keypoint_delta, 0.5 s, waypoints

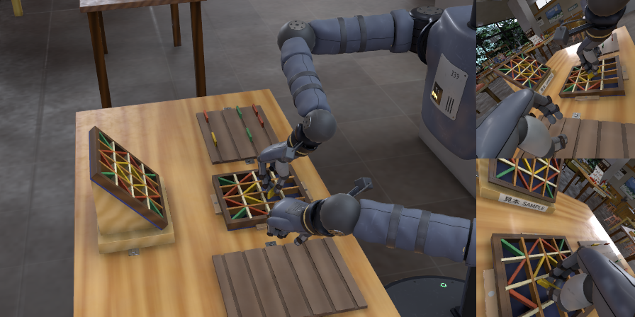R 54 881 1293, -2 100 3, -83 -3 56, 1, tips 15 37 124, 24 53 125, 6 54 125, -10 43 55, -22 42 51. L 79 837 1057, -6 94 33, 72 27 -64, 24, tips 15 -27 124, 24 -66 125, 6 -66 126, -10 -40 66, -21 -39 60. Base. Camera 929, -2 53 85, 100 3 0

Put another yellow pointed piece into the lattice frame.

R495503495505500514512501510t502515494i498492496m499492495r500500500l501499500 L500500501497498503504501497t500499500i500500500m500500500r500500500l500500500 B500500500
